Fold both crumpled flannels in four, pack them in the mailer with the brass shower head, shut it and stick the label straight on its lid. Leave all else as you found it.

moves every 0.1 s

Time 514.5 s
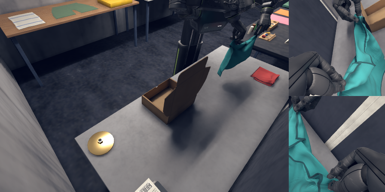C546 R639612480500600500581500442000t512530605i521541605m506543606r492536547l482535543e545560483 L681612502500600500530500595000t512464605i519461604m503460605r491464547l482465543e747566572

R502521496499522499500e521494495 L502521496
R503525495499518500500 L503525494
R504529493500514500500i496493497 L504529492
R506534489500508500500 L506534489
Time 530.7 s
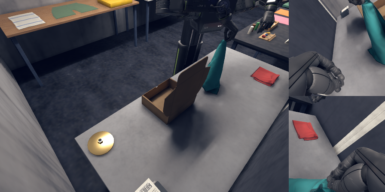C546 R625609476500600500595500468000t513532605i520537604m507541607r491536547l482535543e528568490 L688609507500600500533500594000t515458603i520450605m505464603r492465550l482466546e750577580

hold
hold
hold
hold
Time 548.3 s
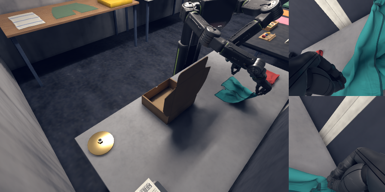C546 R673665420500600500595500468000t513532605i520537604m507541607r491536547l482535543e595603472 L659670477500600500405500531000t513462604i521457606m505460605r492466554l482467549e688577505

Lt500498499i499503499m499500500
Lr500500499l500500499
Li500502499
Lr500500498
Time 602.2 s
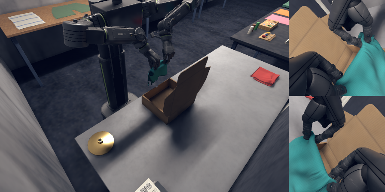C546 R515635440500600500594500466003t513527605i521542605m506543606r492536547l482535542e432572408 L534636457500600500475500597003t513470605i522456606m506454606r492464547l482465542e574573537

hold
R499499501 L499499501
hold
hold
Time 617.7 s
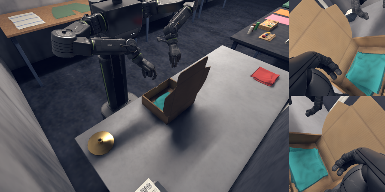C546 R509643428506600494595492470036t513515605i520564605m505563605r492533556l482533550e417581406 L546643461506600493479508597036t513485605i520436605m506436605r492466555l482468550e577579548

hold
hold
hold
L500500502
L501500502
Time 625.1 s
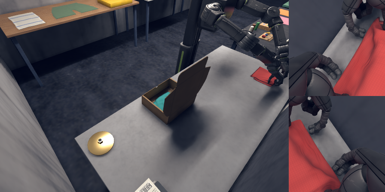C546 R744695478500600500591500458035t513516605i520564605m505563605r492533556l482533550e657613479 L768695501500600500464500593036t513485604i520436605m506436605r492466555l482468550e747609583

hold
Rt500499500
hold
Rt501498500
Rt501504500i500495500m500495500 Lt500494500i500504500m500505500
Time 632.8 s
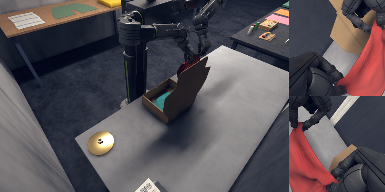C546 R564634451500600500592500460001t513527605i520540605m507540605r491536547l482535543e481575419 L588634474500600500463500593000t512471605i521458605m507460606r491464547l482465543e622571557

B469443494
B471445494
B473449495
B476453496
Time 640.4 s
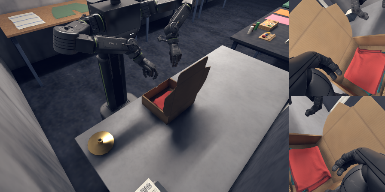C546 R510643429506600494595492470035t512515604i520563605m506563605r492534555l482533550e421577405 L547643462506600493479508597036t512485605i520437605m505436605r491466555l482468550e574574550

hold
R485504487500504500500t500499500i500501500m500501500 L498499502
R472508472500507500500
R460513459501510501500
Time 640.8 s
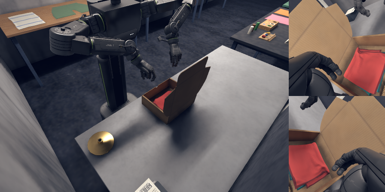C546 R505644424506600494594493466037t512515604i520564605m506564605r492534555l482533550e417579405 L547643463505600493479508597036t512485605i520437605m505436605r491466555l482468550e574574550

R456514454501510501500t500499500i500501500m500501500e447513506
R455514453502510501500
R456514454501510501500t500498500i500501500m500501500e450519512
R456514454501511501500
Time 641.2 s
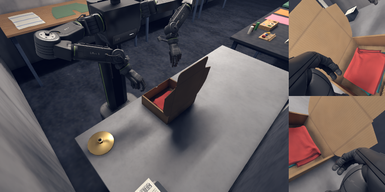C546 R491649409504600495590494456039t512514604i520565605m506565605r492534555l482533550e399583407 L546643463505600494479507597036t512485605i520437605m505436605r491466555l482468550e574574550

R456515454501511501500i500501500m500501500
R456514454501511501500
R456514454501511501500t501499500i500501500m500501500
R457514454501511501500
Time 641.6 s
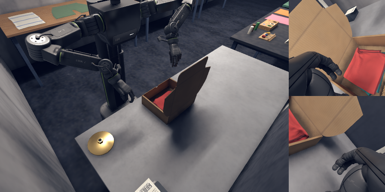C546 R478654393503600497584496445041t512513604i520566605m506566605r492534555l482533550e385590412 L546643463505600494479508597036t512485605i520437605m505436605r491466555l482468550e574574550

R457514454501511501500i500501500m500501500
R457514454501511501500t500499500
R456514454501511502500i500501500m500501500
R456514455501510501500t500499500
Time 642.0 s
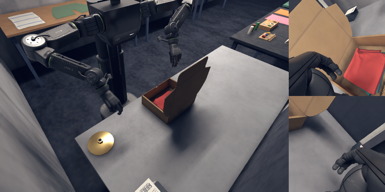C546 R466658380502600498577497437042t513512604i520567605m506567605r492534555l482533550e378593417 L546643463506600494479508597036t512485605i520437605m505436605r491466555l482468550e574574550

R457515456501510501500t500499500i500501500m500501500
R460517458501509501500
R464521460501509501500
R470527465
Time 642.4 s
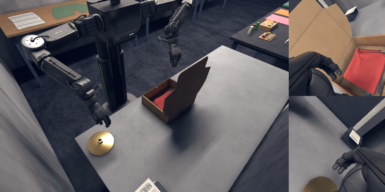C546 R451665364501600500570500428044t513511604i520567605m506568605r492534555l482533550e375595419 L546643463506600494479508597036t512485605i520437605m505436605r491466555l482468550e574574550

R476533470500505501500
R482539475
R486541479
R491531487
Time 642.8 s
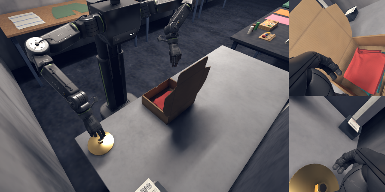C546 R445678356500600500567500426044t513511604i520567605m506568605r492534555l482533550e380596416 L546643462506600494479507597036t512485605i520437605m505436605r491466555l482468550e574574550

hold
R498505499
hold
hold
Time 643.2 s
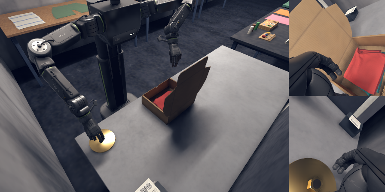C546 R444680355500600500567500426044t513511604i520567605m506568605r492534555l482533550e382597414 L546643463506600494479508597036t512485605i520437605m505436605r491466555l482468550e574574550

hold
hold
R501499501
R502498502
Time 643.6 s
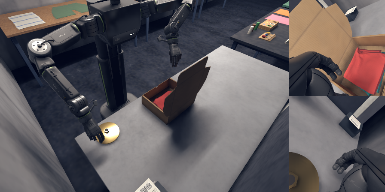C546 R445681354500600500567500426044t513511604i520567605m506568605r492534555l482533550e382597414 L546643462506600494479507597036t512485605i520437605m505436605r491466555l482468550e574574550

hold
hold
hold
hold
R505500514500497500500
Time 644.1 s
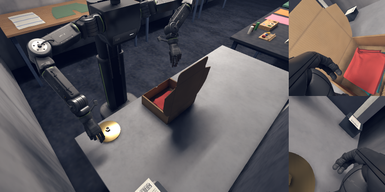C546 R445680355500600500567500426044t513511604i520567605m506568605r492534555l482533550e382597414 L546643462506600494479507597036t512485605i520437605m505436605r491466555l482468550e574574550

R510501527500493500500
R514501538500490500500
R515501542500489500500
R514504540500489500500
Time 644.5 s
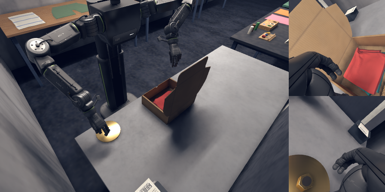C546 R448681364500600500573500432044t513511604i520567605m506568605r492534555l482533550e379597416 L546643462506600494479507597036t512485605i520437605m505436605r491466555l482468550e574574550

R512508534500491500500
R509515524
R505521513t500503500i500497500m500497500
R502524506t500504500i499498500m500498500
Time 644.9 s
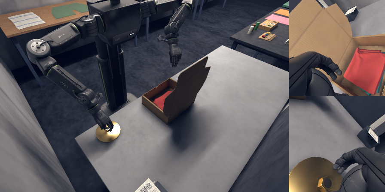C546 R452686373500600500579500438041t513512604i520566605m506566605r492534555l482533550e379598416 L546643463506600494479507597036t512485605i520437605m505436605r491466555l482468550e574574550

R501523503500499500500t501512498i499495499m499495499r500500498l501500499
R500515502t500503500i500498500m500499500r500501500l501500500
Rt500498500i501500500r500500501
Rt499495501i500501501r500500501l500500501
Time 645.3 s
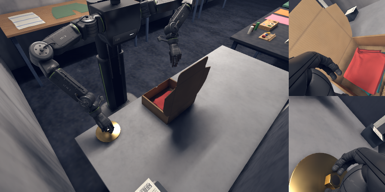C546 R452691373500600500579500439036t513516604i520564605m506564605r492534555l483533550e382600415 L546643462506600494479507597036t512485605i520437605m505436605r491466555l482468550e574574550

Rt500501500i500498500m500498500
Rt500508500i500491500m500492500
Rt500512500i500488500m500489500
Rt500501500i500499500m500499500
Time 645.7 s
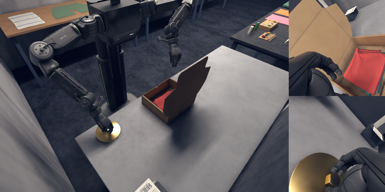C546 R452691373500600500579500439025t513520605i520557606m506558606r492534556l482533550e382600415 L546643463506600494479507597036t512485605i520437605m505436605r491466555l482468550e574574550

Rt501507498i499499499m500499499r500500499l500500499
R500500501t501516495i499495497m499495497r500500497l500500498
Rt502521493i499491497m499491497l501500498
Rl501500498
R500497501t502520494i498489498m500490497r500500498l501500498
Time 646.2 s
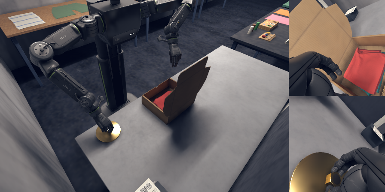C546 R452691373500600500579500439023t513522604i520557605m505558604r492534553l482533548e382600414 L546643462506600494479507597036t512485605i520437605m505436605r491466555l482468550e574574550

R500491501r500500498
R500482501r500500498l500500498
R501469502r500500498l500500498
R504459504
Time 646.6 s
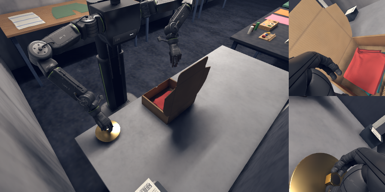C546 R452687373499600500579500439023t513522604i520557605m505558605r492533550l482533545e380599416 L546643462506600494479507597036t512485605i520437605m505436605r491466555l482468550e574574550

R512452509r500500498l500501498
R521452514
R531454520
R538457524t501520493r500501499l500501499
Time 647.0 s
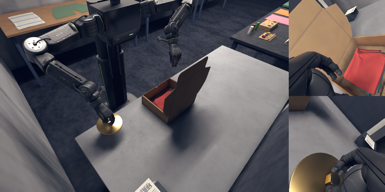C546 R457673376500600500579500439023t513522604i520557605m505558605r492533549l482534544e377596418 L546643462506600494479507597036t512485605i520437605m505436605r491466555l482468550e574574550

R542460527
R545464529
R547471530
R550477532500499499500r499501499l500501500e536492479
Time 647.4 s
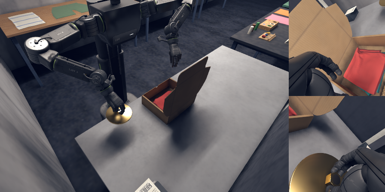C546 R471662384499600500579500439023t513523604i520557605m505558605r492534548l482535543e382595414 L546643462506600494479507597036t512485605i520437605m505436605r491466555l482468550e574574550

R552483533e542493479
R551487532e545493479
R537492525500499500500e534495486
Re520497492
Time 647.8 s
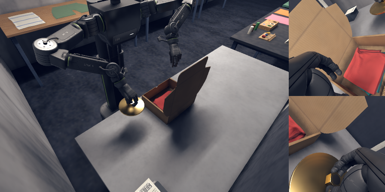C546 R487658394500600500579500439023t513523604i520557605m505558605r491535547l482535543e395593408 L547643462506600494479507597036t512485605i520437605m505436605r491466555l482468550e574574550

hold
hold
hold
R500498501
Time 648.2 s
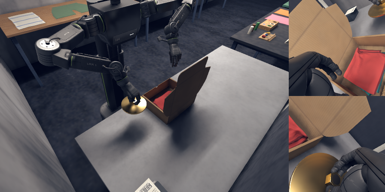C546 R488658395500600500580500440023t513523604i520557605m505558605r491535547l482535543e397592407 L546643462506600494479507597036t512485605i520437605m505436605r491466555l482468550e574574550

Lt500501500i500498500
Lt500506500i500492501m500496500r500500503l500500501
Lt500515501i499483501m500488501r500499521l501503510
Lt500521499i498481499m499480500r498478542l499492532
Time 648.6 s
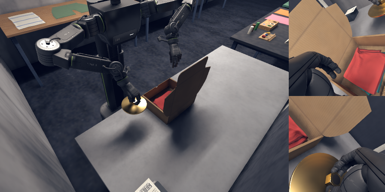C546 R488658395500600500580500440023t513523604i520557605m505558605r491535547l482535543e397592407 L546643462505600494479507597043t512488605i520431606m505433606r491467558l482468551e574574550

Lt501519498i498484498m498480500r497453542l495464539
Li498490498m499486499r498452524l493447524
Lm499494499r500465504l495457505
Lr501484498l499477494
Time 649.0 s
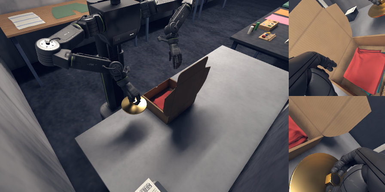C546 R488658395500600500580500440023t513523604i520557605m505558605r491535547l482535543e397592407 L546643462506600494479507597080t513510603i517411604m504411606r489418604l476422590e574574550

Rt501519494r500501500 Lr501492499l500491496
R509498508 L503492500498499501500t500496501i500504501m500505500r500502499l500499499
R526499518 L509479497496496503500i500503501m500501500r500504500l500501501
R542500529 L515466494493493505500t500495501m500501500r500501500l500499500
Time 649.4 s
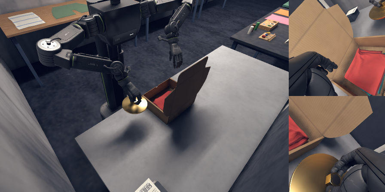C546 R489658396500600500580500440023t512522604i520557605m505558605r491536547l482535543e399592406 L547642462505600493478508597080t513508604i517415606m503413605r490413602l476415587e574574552

R553500535e560500488 L519459493492492506500t500494500i500501499m500505500r500504500l500503502e496488516
R556501538e565501491 L521455493491492506500t499495500i500507499m500511500r500509500l501508504
R556500539e568501496 L520455493491492506500t499496500i501508499m500511500r500511500l501509504
R555501539e567504499 L519454492491491506500t500492500i501506499m500512500r500512500l500510503
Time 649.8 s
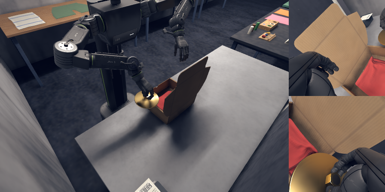C546 R506659406499600500580500440023t512522604i520557605m505558605r491536547l482535543e419593403 L553629459500599485469515594067t513501605i517422607m503421605r490421602l477420590e572570557

R555500539500501499500e567505504 L518455492491491506500t500490500i500507499m500505500r500505500l500504501
R554501537e564505508 L518456490491491506500t500489500i500510500m500505500r500505500l500506500
R553504536e561509512 L517457488491491506500t500496500i500504500m500505500r500505500l500505500
R548509532e556512515 L514459481491491507500t500496500i500505500m500505500l500505500
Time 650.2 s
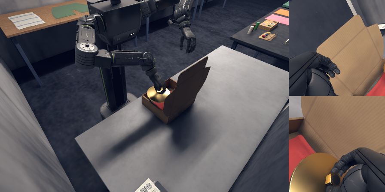C546 R526660420499600500579500439023t512522604i520557605m505558605r491536547l482535543e440595405 L560614455495596474458522588046t513490605i518432605m503430605r490430602l477430592e571567561

R542515527e548515516 L510462473491491507500t500496500i500504500m500505500r500505500l500504500
R534523520e540517516 L505467462491491507500m500504500r500504500l500503500
R526531514e531522515 L501470452490491506500t500496500i500502500m500503500
R520535510e525523514 L497475445490492506500t500496500i500503500
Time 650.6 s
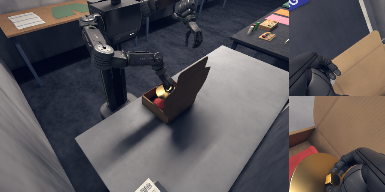C546 R538667428499600500579500439023t512522604i520557605m505558605r491536547l482535543e454600410 L563602444490593464447526581038t513486605i518436605m503436605r490436602l477434592e570563554

R515537507e520523513 L496479443491492506500t500499500i500501500
R511534505 L497486443492493505500
R505530503 L500494446494494504500i500499500
R501526501 L501500448495495503500
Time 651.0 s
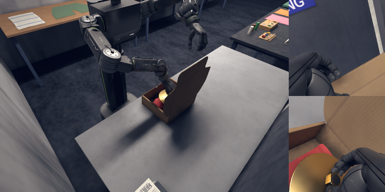C546 R543679430499600500579500439023t512522604i520557605m505558605r491536547l482535543e460607414 L563597426488589455439529574035t513485605i518437605m503436605r490436602l477434592e568562538

R499523500 L503504449495496502500
R499518500 L502504458496497501500
L501503473
R499503501
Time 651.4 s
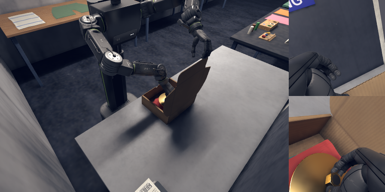C546 R543686429500600500579500439023t512522604i520557605m505558605r491536547l482535543e460612416 L564598411487587452436530571036t513485605i518437605m503436605r490436602l477434592e565564525

hold
hold
hold
hold
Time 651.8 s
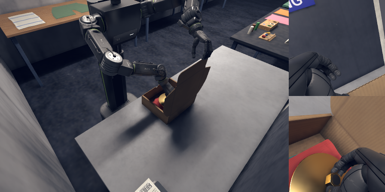C546 R543686430500600500579500439023t512522604i520557605m505558605r491536547l482535543e460612416 L564598410488586451436531570036t513485605i518437605m503436605r490436602l477434592e565565524

hold
R498498500
R497498500
hold
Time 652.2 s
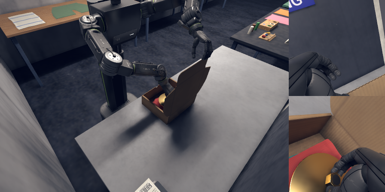C546 R543686429500600500579500439023t512522604i520557605m505558605r491536547l482535543e460612416 L564598410488586451436531570036t513485605i518437605m503436605r490436602l477434592e565565524

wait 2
R499498500
hold
R499499500
R499502501
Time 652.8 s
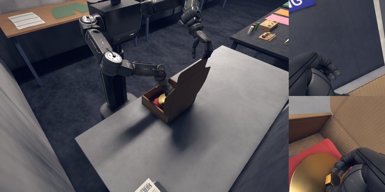C546 R543687429500600500579500439023t512522604i520557605m505558605r491536547l482535543e460612416 L564598410488586451436531570036t513485605i518437605m503436605r490436602l477434592e565565524

R499506501t501515496i499492498m500492497
R499506501t500505499i500497499m500497499
Rt500499500i500501500m500501500
Rt500499500i500502500m500502500
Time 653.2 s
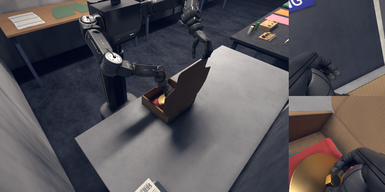C546 R543688429500600500579500439026t512520604i520558605m505559605r491536547l482535543e460613416 L564598410488586451436531570036t513485605i518437605m503436605r490436602l477434592e565565524

Rt500499500i500502500m500502500 L499500501
Rt500498500i500503500m500502500
Rt500494500i500506500m500505500r500499501l500499501
Rt501493500i500506500m500506500r500499504l500500502
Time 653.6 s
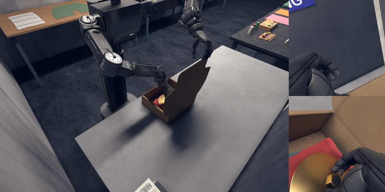C546 R543689429500600500579500439034t512516604i520563605m505563605r491535548l481535544e460613416 L564598410488586451436531570036t513485605i518437605m503436605r490436602l477434592e565565524

Rt501495500m500504500r500499503l500499503
Rr500499505l501498505
Rr500499504
Rr500499504l500500501
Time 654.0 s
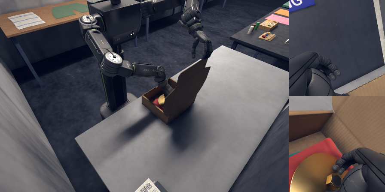C546 R543688429500600500579500439040t513513604i520565605m505566605r492534554l482533548e460613416 L564598410488586451436531570036t513485605i518437605m503436605r490436602l477434592e565565524

Rr500500502l500500502
hold
Rl500500501
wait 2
R499484501e500489497
R499469500e499479494
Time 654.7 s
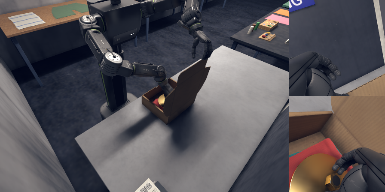C546 R543687429500600500579500439040t513513604i520565605m505566605r492534555l482533550e460613416 L564598410488586451436531570036t513485605i518437605m503436605r490436602l477434592e565565524

R496457499501501499500
R491455496502502497500
R481457491505503493500
R471459485508505489500
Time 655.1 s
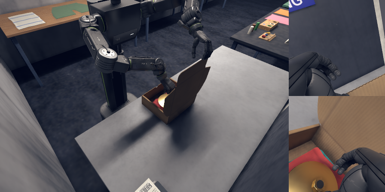C546 R540673428504600502578498437041t513513604i520565605m505566605r492534555l482533550e456605412 L564598411488586451436531570036t513485605i518437605m503436605r490436602l477434592e565565524

R462462480510507486500e441488477
R457463477512509484500e431489479 Lt500499500
R455464475512509482500
R456466475513509482500t500501500i500499500l501499501 L499500501t500498500i500501500m500501500r500501500l500501500
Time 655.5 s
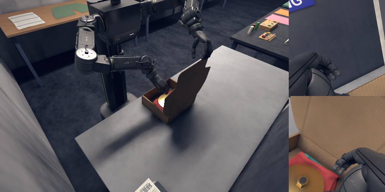C546 R527661420523596514571493430040t513513604i520565605m505566605r492534555l482533550e435601405 L564598410488586451436531570035t513485605i518437605m503436605r490436602l477434592e565565524

R458470475512509482500m500499500 L499502501t500499500
R462473475513509482500m501500500 L499504501t500499500l500501500e499500498
R466477475512510482500m500499500 L500506501
R469480475513510482500 L500507502t500499500i500501500r500501500l500501500
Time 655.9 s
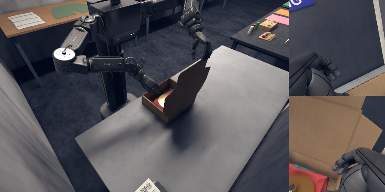C546 R516652412543587523561490422039t513513604i520565605m505565605r492534555l482532550e412602404 L564600410488586451436531570033t513484605i518438605m503437605r490437602l477435592e565565524

R472483475513510482500t500505500i500497500m500498500l500500499 L500508502m500501500
R475485475513509482500t500502500i500498500 L500510502r500502500l500502500
R477487475512509481500t500506499i500496499m500497499 L500511502t500495499i500503500m500502500r500501500l500501500
R479488475512509481500t500501500i500499500m500498500 L500512502t500499500i500501500m500501500r500501500l500501500
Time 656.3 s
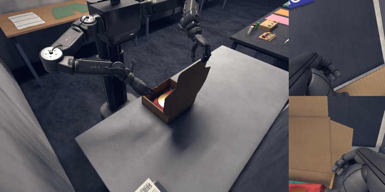C546 R509647404562572529551491414032t513518604i520561605m505563605r492534555l482532550e397603408 L564603410488586451436531570029t513481604i518440605m503439605r490439602l477437592e566566524

R480489475512510482500 L500512502t500495499i500503499m500502499r500501500l500501500
R481489476512510482500 L500512502t500501500i500501500m500501500r500502500l500502500
R481490476512510482500 L500512502t500496500i500502500m500501500
R481490476512509482500 L500512502t500501500i500500501m500501500
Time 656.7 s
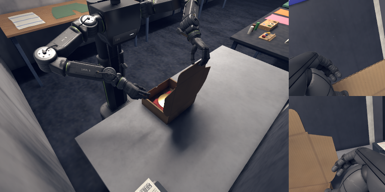C546 R503643396579554530539494408032t513517604i520562605m505562605r492534555l482532550e388605412 L564607410488586451436531570025t513479604i518442605m503440605r490440602l477439592e567569523

R481491476512509482500t500505499i500497499m500498499 L499512502t500497500i500501500
R482491478512509482500t500501500i500499500m500499500 L499512502t500501500i500499500m500501500
R487494484509507487500t500506499i500497499m500497499 L500509502i500500499
Rt500499501i500500501m500500501 Li500499500e499500498
